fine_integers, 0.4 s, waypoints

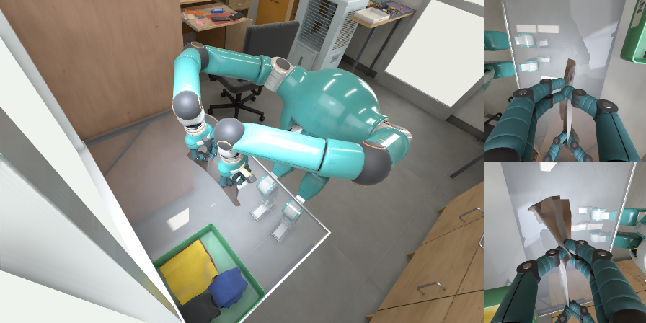R 498 -158 963, -23 7 -97, -97 3 23, 0, tips 0 -6 146, 12 6 148, -12 4 147. L 502 -20 977, -19 2 -98, 98 -8 -19, 0, tips 0 5 142, 12 -8 145, -12 -7 145. Base. Camera 814 228 1574, -50 -38 -78, -71 69 12
49815,-15770,96333,20795,-21700,-3131,0,0,-589,14615,1151,564,14751,-1152,432,14702,50177,-2003,97665,-22015,-20312,1929,0,0,471,14166,1152,-803,14502,-1151,-679,14469,0,0,0

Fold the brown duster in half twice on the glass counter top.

44857,-15120,100333,20733,-21745,-3033,0,0,1881,13137,1152,-1515,13678,-1152,-1523,13649,45220,-1352,100665,-21819,-20137,2250,0,0,-893,13438,1151,675,13789,-1151,609,13851,-2,6,0
